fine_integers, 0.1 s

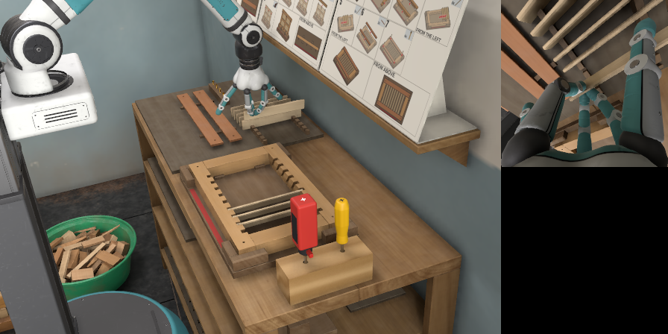R 632 146 96, 2 9 -100, 1 -100 -9, 3, tips 0 -9 145, 100 -33 140, 6 7 146, -6 7 146, -100 -32 140. Base. Camera 105 -1463 882, 26 83 -50, 94 -34 -8
63249,14639,9597,-30464,-81,-336,255,0,-929,14521,10034,-3269,13969,583,733,14598,-555,730,14570,-9971,-3211,13968,0,0,0

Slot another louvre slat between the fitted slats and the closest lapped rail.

61502,9742,11209,-30158,-74,-316,1625,0,1684,12479,10084,-3272,13964,-885,-1331,12754,887,-1240,12740,-9371,-3011,14368,0,19,-1
